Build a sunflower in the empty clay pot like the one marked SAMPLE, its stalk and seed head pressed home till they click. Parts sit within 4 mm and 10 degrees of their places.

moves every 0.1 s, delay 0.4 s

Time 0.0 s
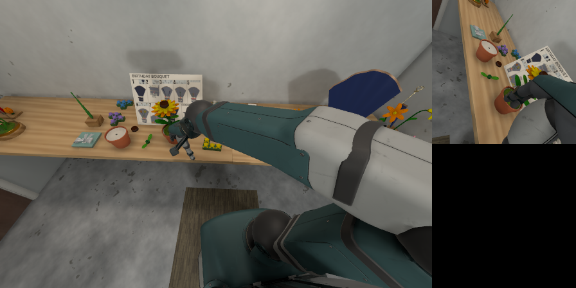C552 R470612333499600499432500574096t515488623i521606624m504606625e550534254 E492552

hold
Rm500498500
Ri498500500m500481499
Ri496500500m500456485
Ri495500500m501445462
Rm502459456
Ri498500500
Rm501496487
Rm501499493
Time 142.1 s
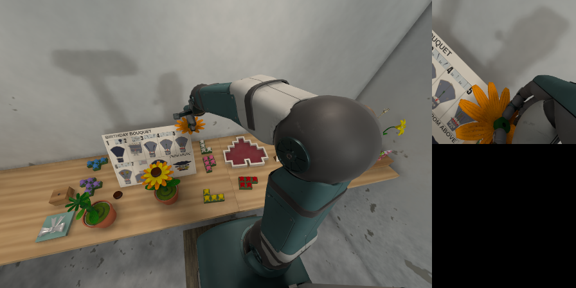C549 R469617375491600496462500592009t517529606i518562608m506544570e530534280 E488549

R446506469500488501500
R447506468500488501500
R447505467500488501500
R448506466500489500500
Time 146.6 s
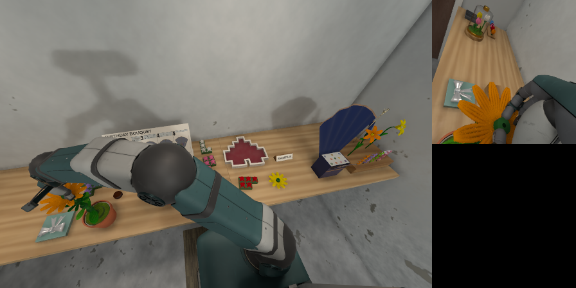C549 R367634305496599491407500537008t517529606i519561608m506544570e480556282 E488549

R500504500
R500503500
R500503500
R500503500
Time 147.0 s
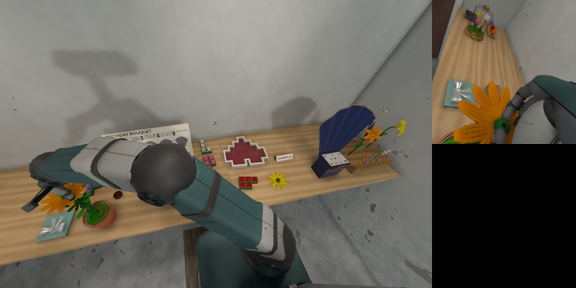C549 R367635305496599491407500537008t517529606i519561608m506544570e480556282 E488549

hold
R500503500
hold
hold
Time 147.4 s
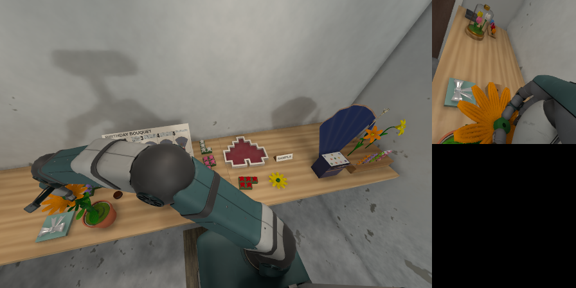C549 R367636305496599491407500537008t517529606i519561608m506544570e479557282 E488549

R500500500
R501497500
R500495500
R500493500
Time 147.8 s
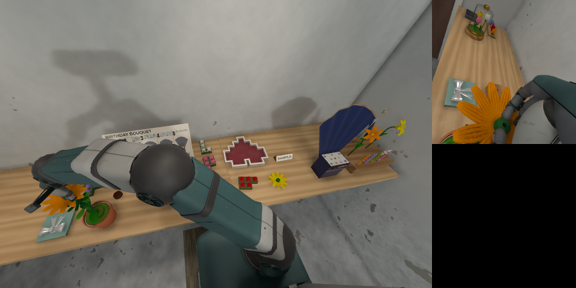C549 R367636305496599491407500537008t517529606i519561608m506544570e479557282 E488549

hold
hold
hold
R502501500
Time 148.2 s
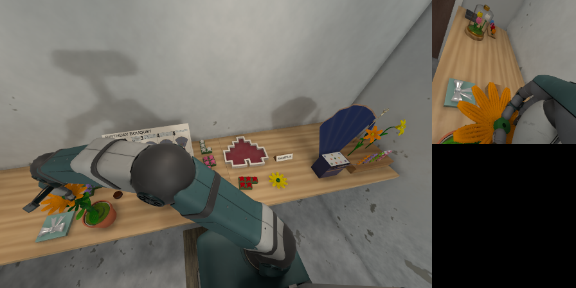C549 R367635305496599491407500537008t517529606i519561608m506544570e479557282 E488549

R503502499
R502503499
R501504500
R500504500
R500503500
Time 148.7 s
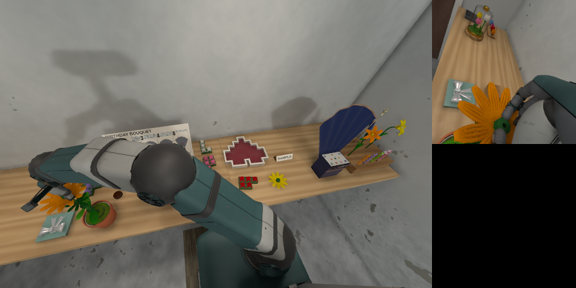C549 R367634305496599491407500537008t517529606i519561608m506544570e480556282 E488549

hold
R501502500
R501503500
R500504500
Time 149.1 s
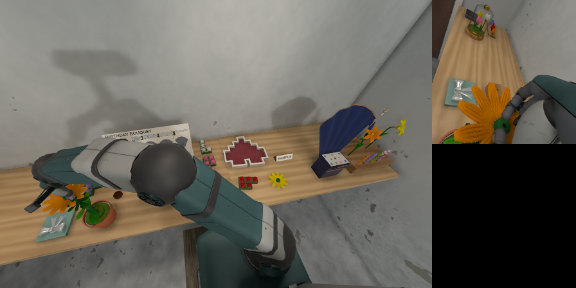C549 R368636305496599491407500537008t517529606i519561608m506544570e480556282 E488549

hold
hold
hold
hold
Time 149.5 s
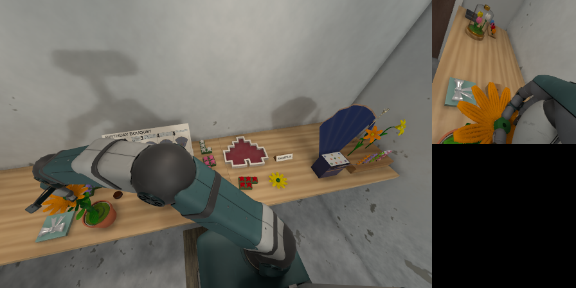C549 R368636305496599491407500537008t517529606i519561608m506544570e480556282 E488549

hold
hold
R501499500
R501499499
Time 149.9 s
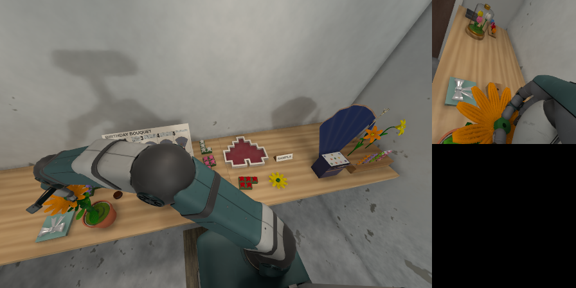C549 R368637305496599491407500537008t517529606i519561608m506544570e479557282 E488549

hold
Rt501502499i500498499
hold
Rt501501500
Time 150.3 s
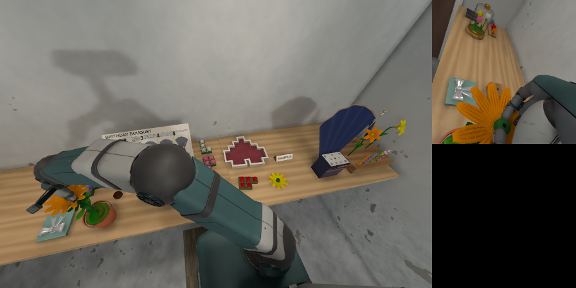C549 R368637305496599491407500537008t517529606i519561608m506544570e479557282 E488549

R501500500
R500503500
R500507500
R500512500
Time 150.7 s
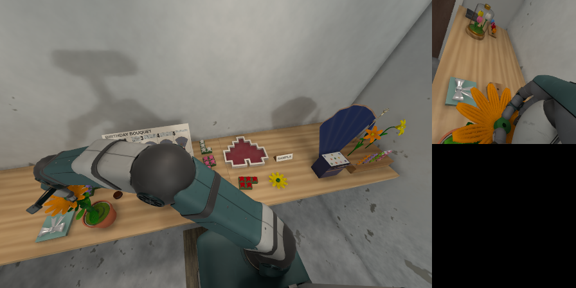C549 R368637304496599491407500537008t518530606i518561608m506544570e479556282 E488549

R500515500
R500516500
R500515500
R500509500
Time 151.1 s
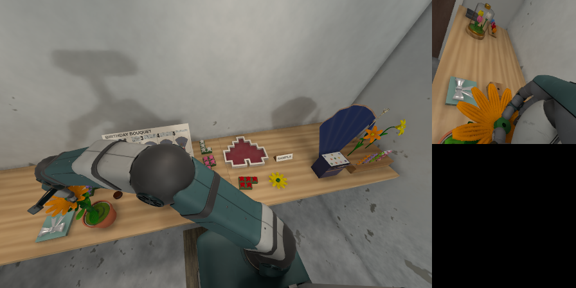C549 R368638304496599491407500537008t519530606i518561608m506544570e479557282 E488549

R501503500
R501500500
hold
Rt499500500
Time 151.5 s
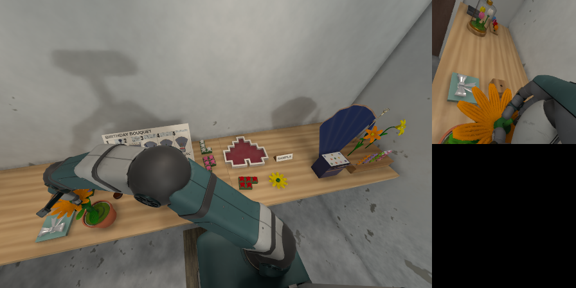C549 R368645304496599491407500537008t519530606i518561608m506544570e477559282 E488549

R500498500t499500500i500499500
R500497500t500499500i500501500
R500496500t500496500i499504500
R501496500t500494500i499507500
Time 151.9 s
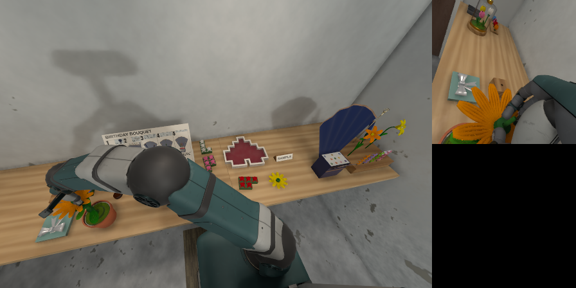C549 R368646304496599491407500537008t519530606i518561608m506544570e477559282 E488549

Rt499494501i499509500m500500502
Rt499497500i499506500m500500503
Rm500500503
Rm500500502
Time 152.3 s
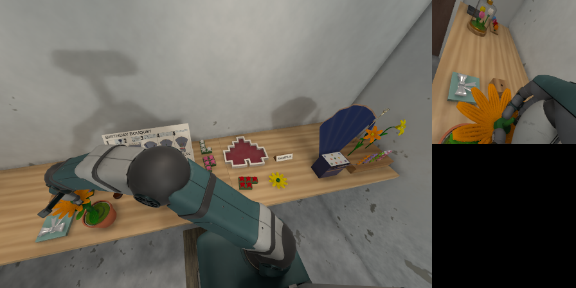C549 R368645305496599491407500537010t518528607i518563608m506544570e477559282 E488549

R500497500i500500499
R500486500m500500501
R501474502
R506465507500501500500
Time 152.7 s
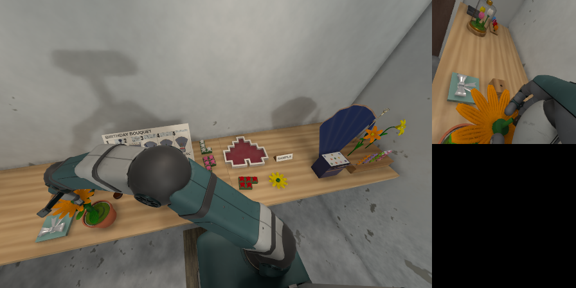C549 R368644305496599491407500537019t517523607i517571608m506543573e477558282 E488549

R512464515500503500500
R522475529500505500500
R531488540500507500500
R536496545500509500500
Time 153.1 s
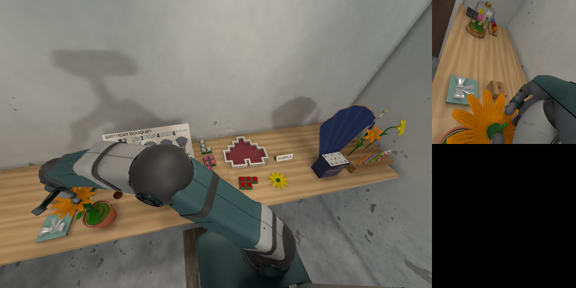C549 R368639305496599491407500537019t517523607i517571607m506543574e479557282 E488549

R537499545500509499500
R539502544501509499500
R541504543501509499500
R543505542501509499500
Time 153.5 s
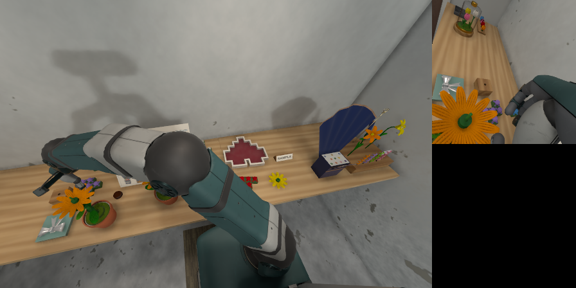C549 R376628316495600491410499544019t517523607i517571607m506543574e487551284 E488549

R544505541501509499500
R545506540501509499500
R546507538500510499500
R547508536500510499500
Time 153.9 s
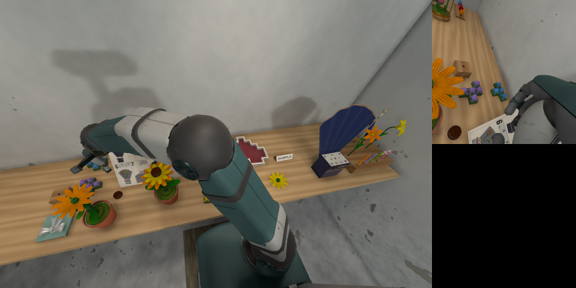C549 R392629333494600492417500555019t517523607i517571607m506543574e496546288 E488549

R548508534501510499500
R550509532501510499500
R551509531501510499500
R552509530501510499500
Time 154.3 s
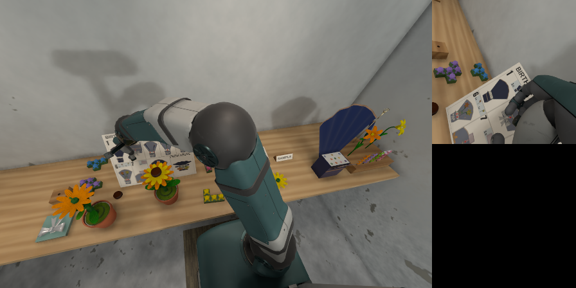C549 R411632349494600494425500566019t517523607i517571607m506543574e504543290 E488549

R553509528501510499500
R554510525500510499500
R555511523500510499500
R556511521500511499500
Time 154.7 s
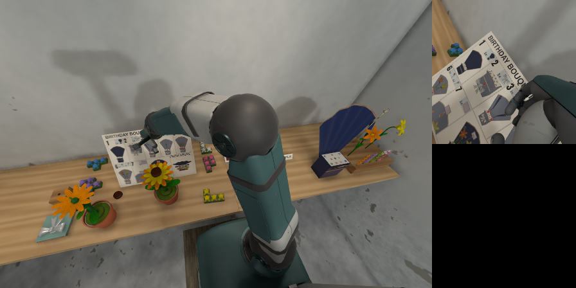C549 R431635362494600495435500576019t517523607i517571607m506543574e511540292 E488549

R557511519501511499500
R557511517501511499500
R557512515500511499500
R558513513500511498500
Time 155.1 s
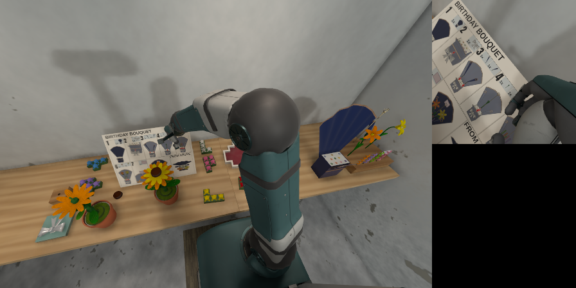C549 R452639372494600497447500585019t517523607i517571607m506543574e518539292 E488549

R559513510500511498500
R559513507501511499500
R559513505501512499500
R560514502500512499500
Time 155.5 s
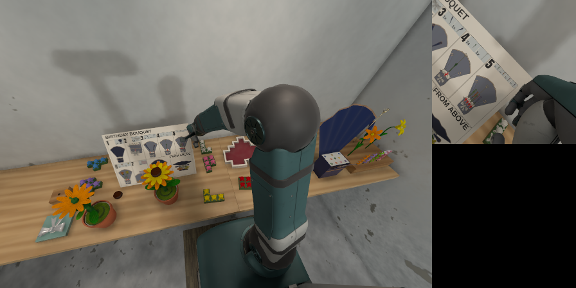C549 R475644378494600498462500593019t517523607i517571607m506543574e524538292 E488549

R560515500500512498500
R559515498500512498500
R559515496500513499500
R559516493500513499500
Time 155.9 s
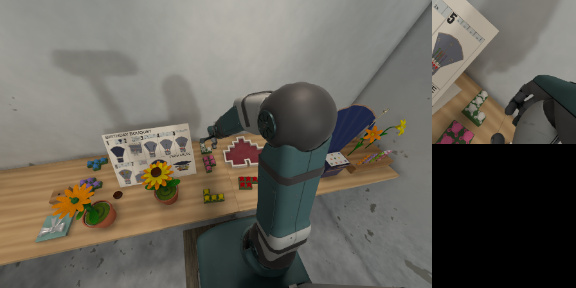C549 R498650381495600500478499598019t517523607i517571607m506543574e529537293 E488549

R558517490500513498500
R558517488500513498500
R558517486500513498500
R557517484500513498500
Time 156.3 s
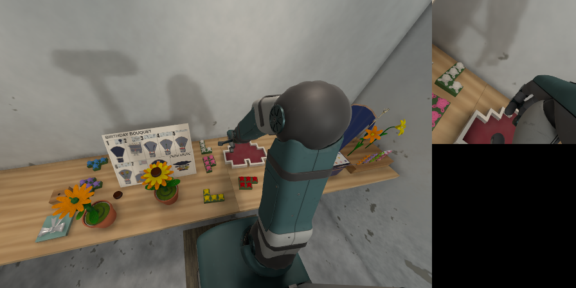C549 R522656380496600500496500600019t517523607i517571607m506543574e534537294 E488549

R556518481499514498500
R555519479499514499500
R554519477500514498500
R553520475500514498500
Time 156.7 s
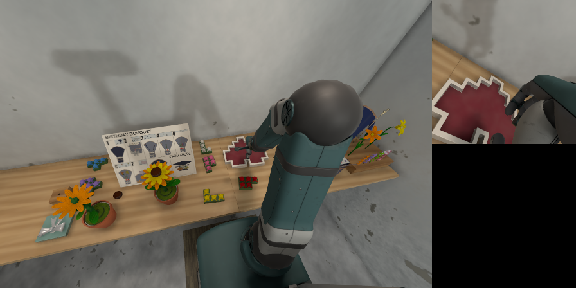C549 R544663375497600501514500599019t517523607i517571607m506543574e540538296 E488549

R552521473500514499500
R550523472499514499500
R545523473499513499500
R535521478500510499500
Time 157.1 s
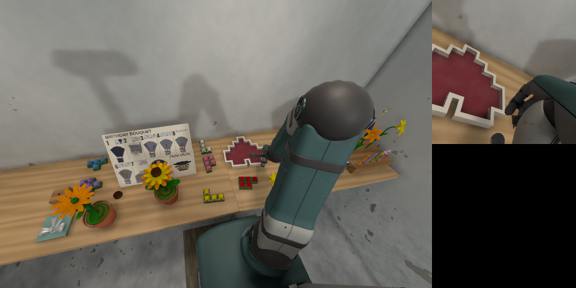C549 R566671367499600501534500594019t517523607i517571607m506543574e547540300 E488549

R525518485500507499500
R514511492
hold
R502500498
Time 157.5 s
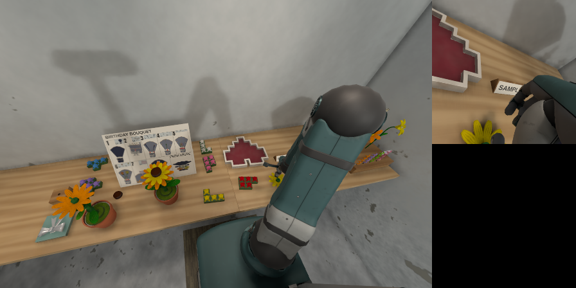C549 R585680356499600500552500585019t517523607i517571607m506543574e558544304 E488549

hold
hold
R500501500
R498509502
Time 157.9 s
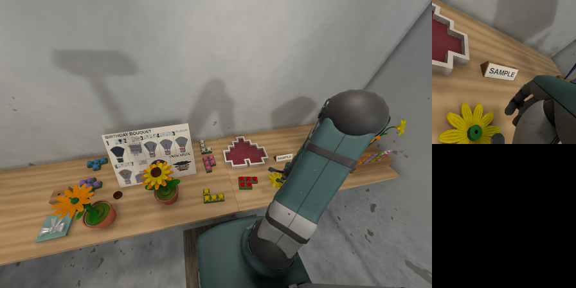C549 R591685352500600500557500582019t517523607i517571607m506543574e564547307 E488549

R496518504500499500500
R495526505500498500500
R495529504500498500500
R496525502
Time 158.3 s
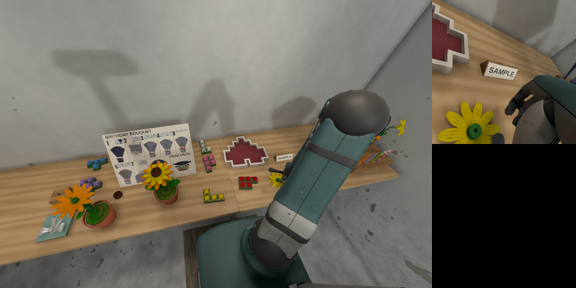C549 R591685352500600500557500582019t517523607i517571607m506543574e564547307 E488549

R498519500
R500510500
hold
hold
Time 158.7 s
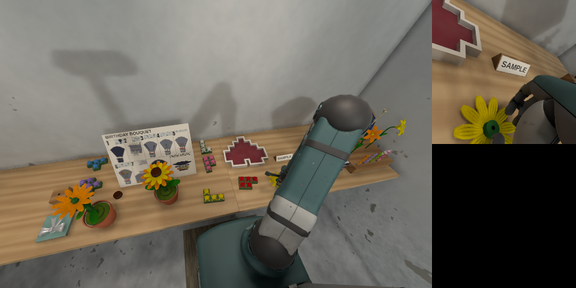C549 R589696354500600500555500583019t517523607i517571607m506543574e568555315 E488549

hold
hold
Rt500505500i500495501
hold
hold
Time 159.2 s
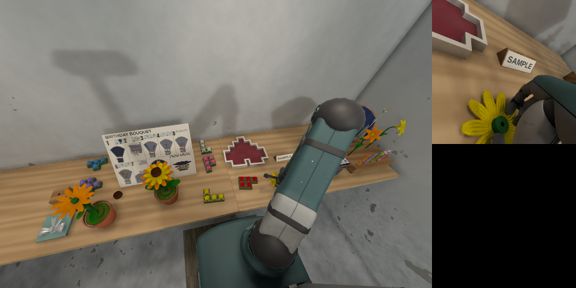C549 R589700354500600500555500583019t517523607i517571607m506543574e571559319 E488549

Ri501494500
Rt500501500i501494500
Rt501502500i501494500
Rt501503500i501494500
Rt500500499i500498498
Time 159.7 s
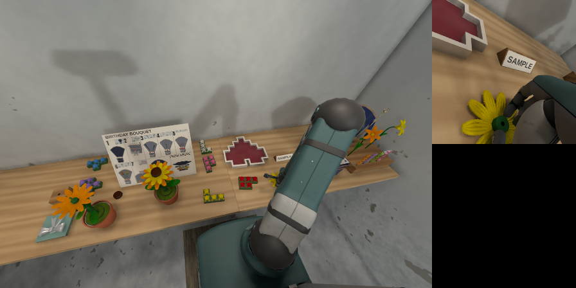C549 R589700354500600500555500583012t517528607i517566608m506543574e571559319 E488549

Ri500499498m500500498
Rm500500497
hold
hold
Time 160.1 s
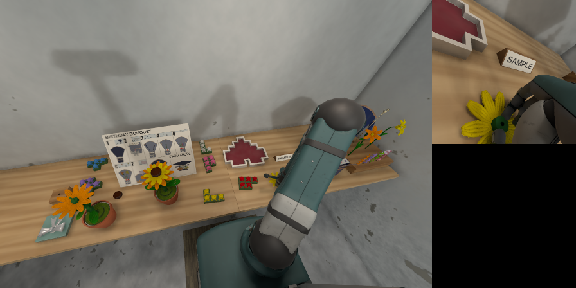C549 R589700354500600500555500583008t518529607i518560609m506543574e571559319 E488549

R500488500
R499476501
R493468504500498500500
R486467508500495500500
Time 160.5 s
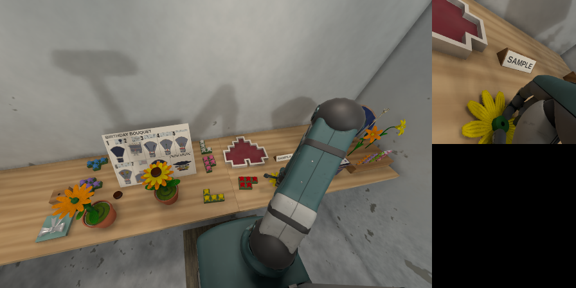C549 R589700354500600500555500583009t517528606i518561608m507543571e571559319 E488549

R474468516500491500500
R463469522500488500500
R456471525500486500500
R453473525500486500500
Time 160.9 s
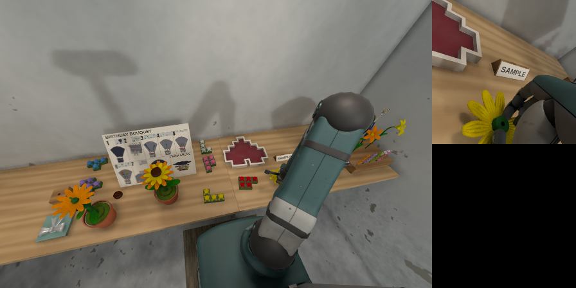C549 R587690355500600500553500585009t517528606i518561607m507543571e566553313 E488549

R451475524500486501500
R449476523500486501500
R447477521500485501500
R446478519500485501500
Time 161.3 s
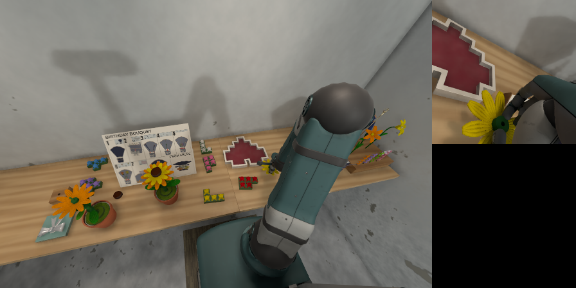C549 R573677363501600500538500593009t517528606i518561607m507543571e554544305 E488549

R445478517500486501500
R444479515500486501500t500501500i500499500m500500499
R442480513500486501500
R441480510500486501500
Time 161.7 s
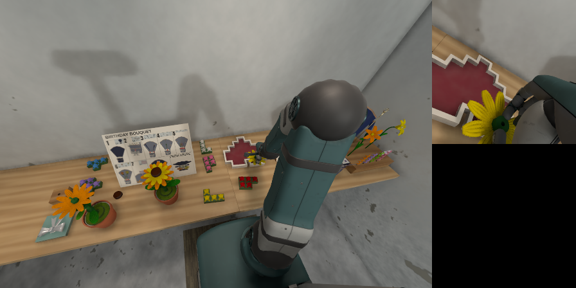C549 R555668371501600500520500598009t517528606i518561607m507543571e543539299 E488549

R441480507500486501500t500501500
R441481505500486501500i500498500
R440482503501486501500
R440482500500486501500
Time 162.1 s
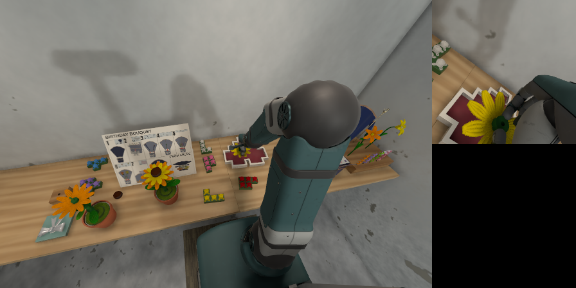C549 R531658378501600500498500600009t517528606i518561608m507543570e537537294 E488549

R440483497500487501500
R440483495500487501500
R441483493500487501500
R441483491500487501500
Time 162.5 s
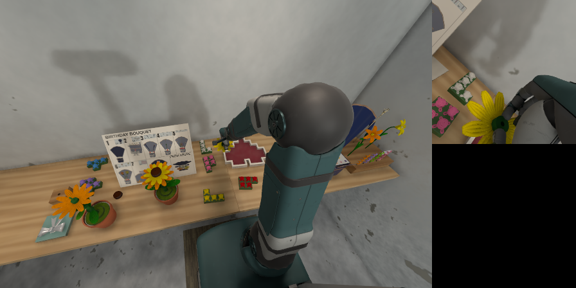C549 R508650380501600500478500597008t517529607i518560608m507543570e532536291 E488549

R441484488500487501500
R441485486500487501500
R442485483500488501500
R443485481499488501500
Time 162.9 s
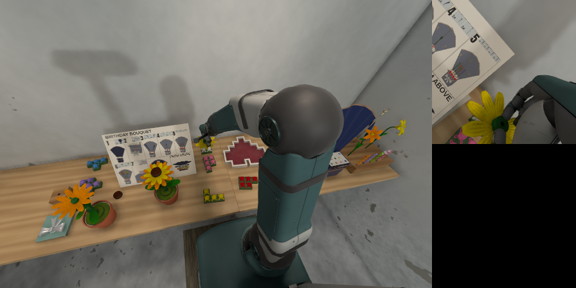C549 R485643378501600500460500592008t517529607i518560608m507543570e528536289 E488549

R444485479500488500500
R444486477500488501500
R445487475500489501500
R446487473499489500500
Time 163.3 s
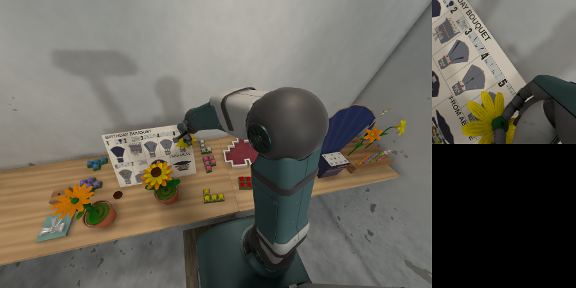C549 R462636372500600500444500583008t517529607i518560608m507543570e523537288 E488549

R447487471500489500500
R447488470500489501500
R449488468500489501500
R450489466500489501500
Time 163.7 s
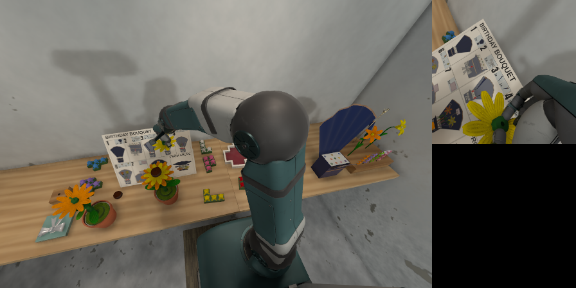C549 R443631365500600500432500574008t517529607i518560608m507543570e518537288 E488549

R451490465500489501500
R452490463500490500500
R453491462499490500500
R455492461500490501500
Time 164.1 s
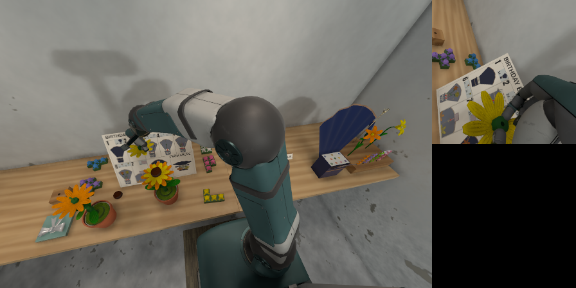C549 R420625352500600500420500560008t517529607i518560608m507543570e511539288 E488549

R456494459500490501500
R457495458500490501500t500502499i501498499
R458499457500491501500
R459502457500491500500
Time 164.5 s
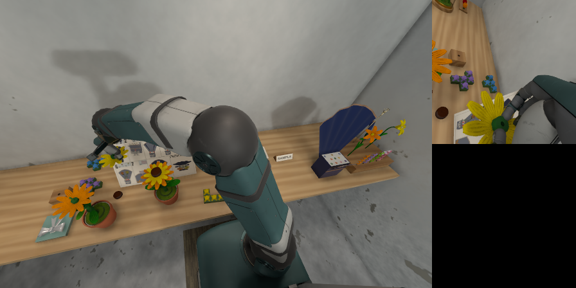C549 R400621337501600500412501547008t517529606i518560608m507543570e503542287 E488549

R460509458500491500500
R463517460500492501500
R474526470500495501500
R485530482500497501500
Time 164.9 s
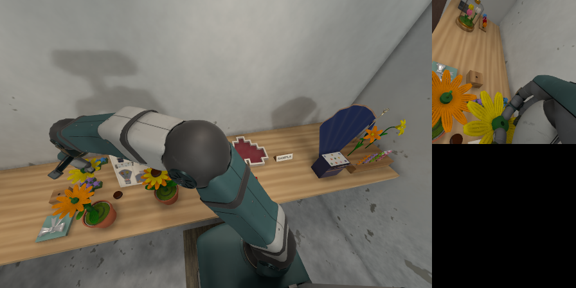C549 R383620320500600500406500534007t517530606i519560608m507543570e493547284 E488549

R494526492
R498519497
R500510499
hold
